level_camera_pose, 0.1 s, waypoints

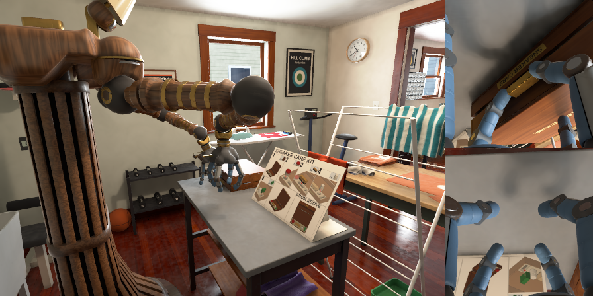R -1 395 991, 0 100 0, 39 0 92, 80, tips 0 -50 178, 49 0 179, 0 50 179, -49 0 179. L -42 469 1365, 33 93 14, -38 0 92, 45, tips 0 33 178, 123 0 175, 1 -31 178, -116 0 177. Base. Camera 539, -1 22 98, 100 3 0
R500599498500600500539500592080t500500500i500500500m500500500r500500500 L490617591533593514462500592045t500500500i500500500m500500500r500500500 B500500500

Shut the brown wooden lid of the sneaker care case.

L490618591533593513462500592031t500492497i506500496m498510496r499500499
